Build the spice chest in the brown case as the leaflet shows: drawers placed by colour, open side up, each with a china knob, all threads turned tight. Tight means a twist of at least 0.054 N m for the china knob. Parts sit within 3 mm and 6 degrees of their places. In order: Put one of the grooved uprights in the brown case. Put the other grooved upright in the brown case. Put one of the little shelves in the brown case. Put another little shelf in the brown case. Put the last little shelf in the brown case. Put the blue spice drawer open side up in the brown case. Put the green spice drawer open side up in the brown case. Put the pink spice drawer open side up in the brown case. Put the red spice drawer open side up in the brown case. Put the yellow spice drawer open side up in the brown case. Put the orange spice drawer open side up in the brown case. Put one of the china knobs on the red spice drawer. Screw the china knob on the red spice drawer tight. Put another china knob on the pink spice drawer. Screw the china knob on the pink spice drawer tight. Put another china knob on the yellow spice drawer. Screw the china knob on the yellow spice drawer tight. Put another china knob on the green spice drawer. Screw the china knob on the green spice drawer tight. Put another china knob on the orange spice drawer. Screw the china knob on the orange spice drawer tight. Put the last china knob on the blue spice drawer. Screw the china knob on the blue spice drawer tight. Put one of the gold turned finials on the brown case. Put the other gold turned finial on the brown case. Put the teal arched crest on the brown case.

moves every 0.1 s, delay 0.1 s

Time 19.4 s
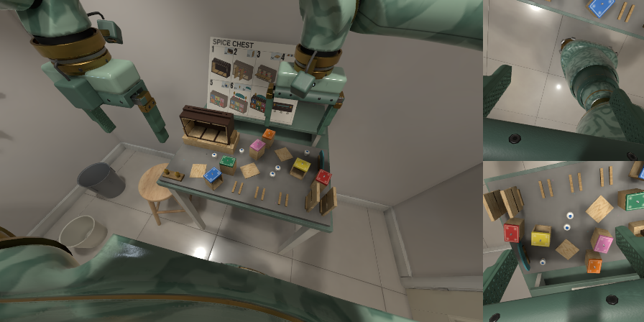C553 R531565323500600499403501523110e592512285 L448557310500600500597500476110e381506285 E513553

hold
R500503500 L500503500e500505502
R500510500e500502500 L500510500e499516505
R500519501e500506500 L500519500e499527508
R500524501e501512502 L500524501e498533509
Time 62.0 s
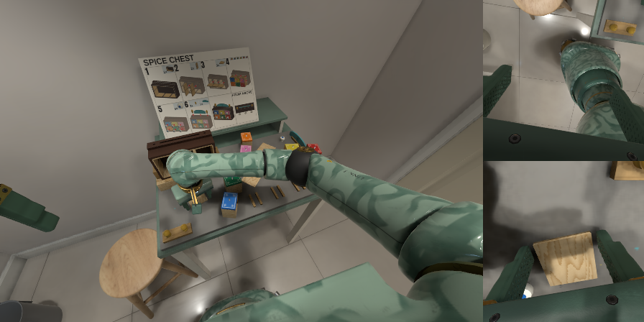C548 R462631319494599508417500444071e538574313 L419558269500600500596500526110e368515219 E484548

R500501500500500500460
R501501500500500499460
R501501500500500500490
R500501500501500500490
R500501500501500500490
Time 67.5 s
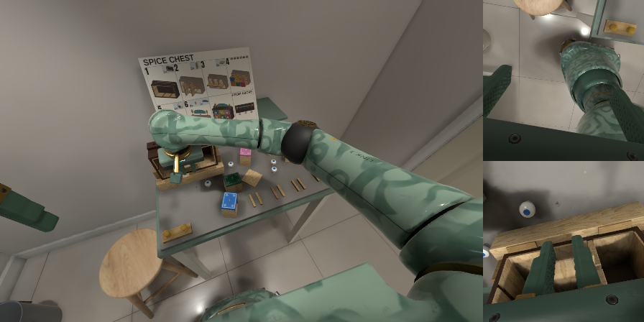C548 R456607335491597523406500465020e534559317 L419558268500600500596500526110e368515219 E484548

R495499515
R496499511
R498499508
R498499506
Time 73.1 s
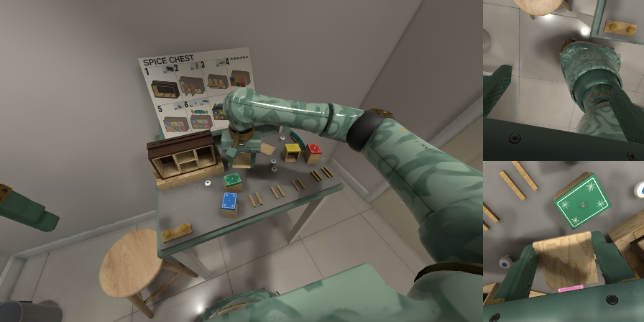C548 R498605339500600500400500499060e568555322 L419558269500600500596500526110e368515219 E484548

R453504492501480500500e455507497
R463504494501485501500
R474504496500489501500
R487502498500494501500
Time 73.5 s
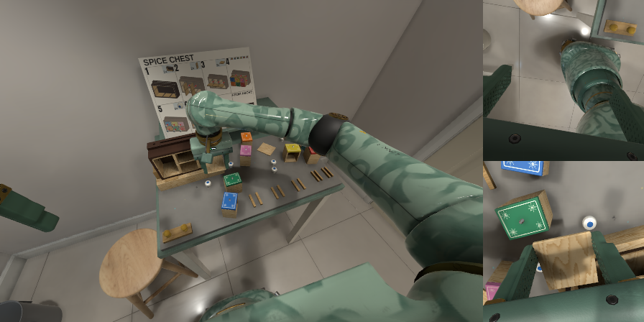C548 R478605336501600500405501469060e549557322 L419558268500600500596500526110e368515219 E484548

R496501500
R500500500
hold
hold
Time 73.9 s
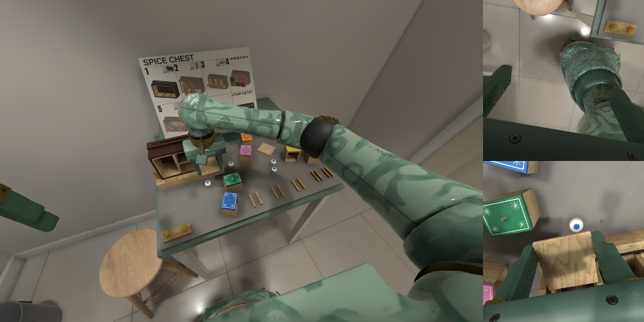C548 R474606335500600500407500464060e545558321 L419558269500600500596500526110e368515219 E484548

R500499500
R500498501500501499500
R499498504
R498499506500500500500
R497500506
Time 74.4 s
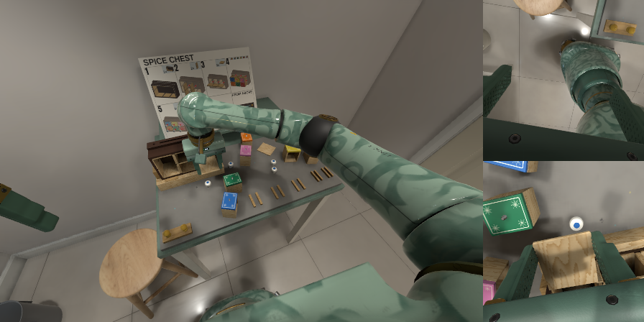C548 R474606336501600500406501465060e544557321 L419558269500600500596500526110e368515219 E484548

R498500505
R499499504
hold
hold
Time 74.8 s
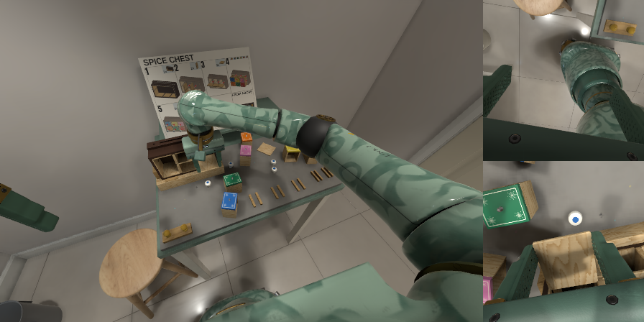C548 R473606338500600500406500465060e543557321 L419558268500600500596500526110e368515219 E484548

hold
R497499508
R494499517
R492499520
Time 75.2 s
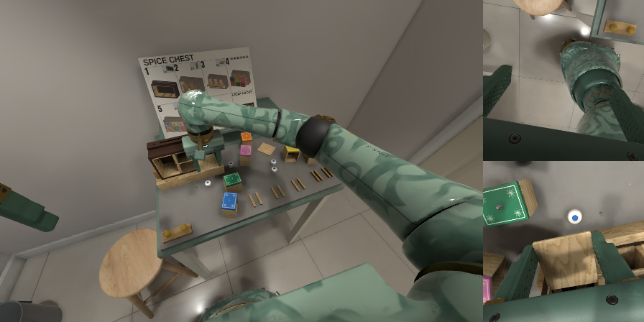C548 R473606340500600500406500465060e542557320 L419558269500600500596500526110e368515219 E484548

R493499518
R496499510
R499499504501500500510
R500499500501500500509
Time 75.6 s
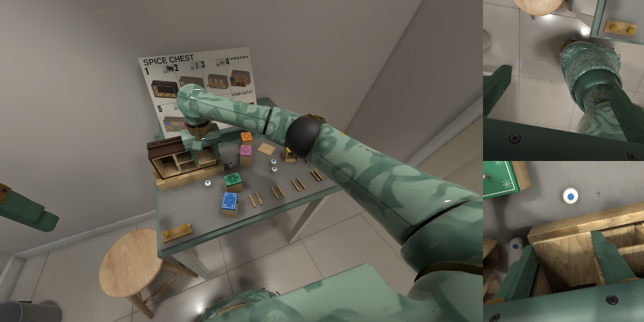C548 R470606347500600499406500465060e537556319 L419558268500600500596500526110e368515219 E484548

hold
R500500500500500500500
R501500499501500500500
R503501493507500503500
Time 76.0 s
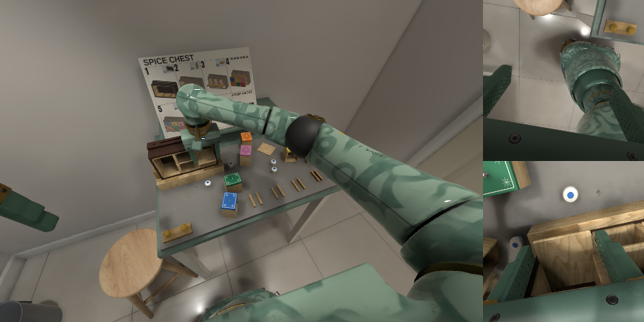C548 R470606347500600500406500465069e536556319 L419558269500600500596500526110e368515219 E484548

R505502487514500506500
R507502485516500506500
R505501486513500505500e521512500
R503501492507500503500
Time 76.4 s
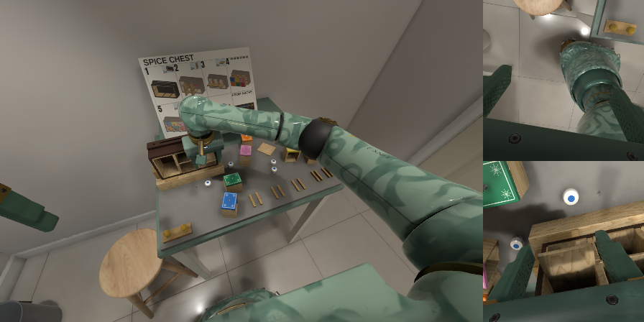C548 R472607343494598517406500465069e546559321 L419558269500600500596500526110e368515219 E484548

hold
R500500500500500500500
R500500499500500500460
R500500499500500500460
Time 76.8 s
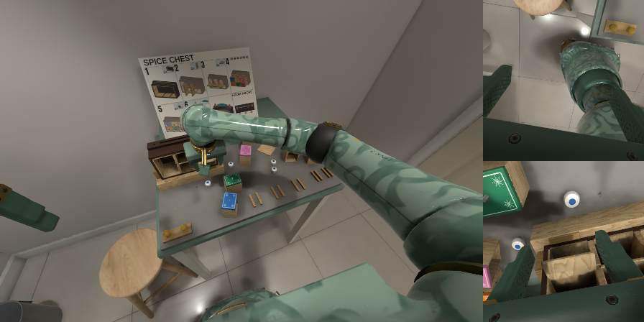C548 R472607341491597523406500465069e549562320 L419558269500600500596500526110e368515219 E484548

R500500499500500500460
R500499500500500500487
R500499501
R497499508
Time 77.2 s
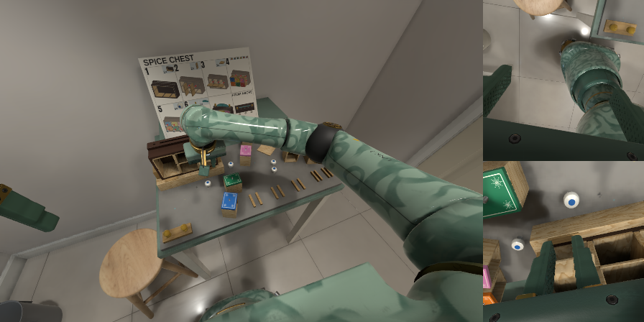C548 R472607341491597523406500465020e549562320 L419558269500600500596500526110e368515219 E484548

R495500514
R495500515
R496500512
R497499509
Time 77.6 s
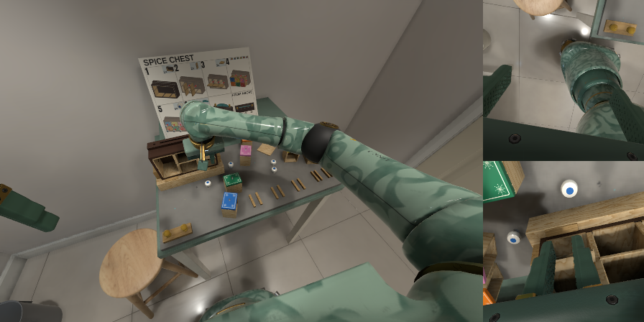C548 R471607345492597523406500465020e546562320 L419558269500600500596500526110e368515219 E484548

R498499506
R499499503
hold
hold
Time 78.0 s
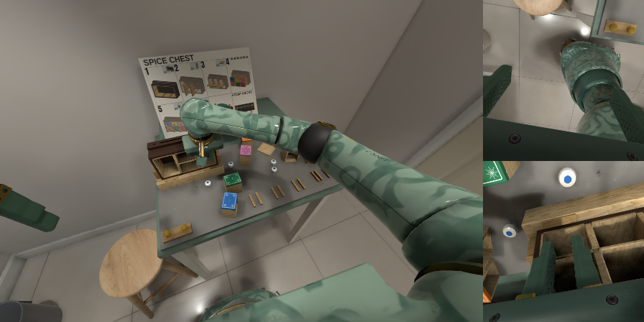C548 R470607348491597523406500465020e545561320 L419558269500600500596500526110e368515219 E484548

R503500490
R508500482
R516500489500498499500
R524500503499495499540
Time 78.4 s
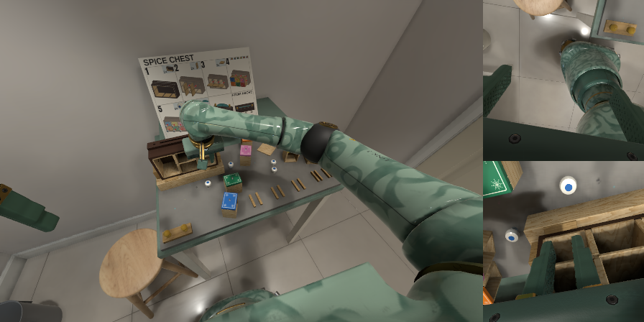C548 R471607345491597523406500465020e547562320 L419558269500600500596500526110e368515219 E484548

R537501517498491498540
R548502526497488497540
R554502531496486497521
R555502532496485497500
